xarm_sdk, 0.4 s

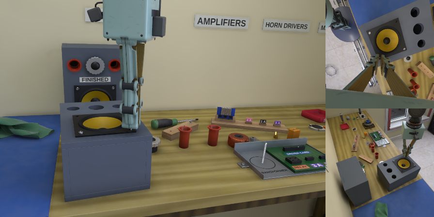R 392 -432 165, 0 0 -100, 91 -42 0, 7. Camera -162 -335 369, 91 -27 -31, -27 -96 5
arm.set_servo_cartesian([392.5, -432.3, 164.6, 179.9, 0.0, 65.0])
arm.set_gripper_position(35)

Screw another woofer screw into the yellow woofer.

arm.set_servo_cartesian([392.5, -432.5, 158.1, 180.0, 0.0, 62.0])
arm.set_gripper_position(31)
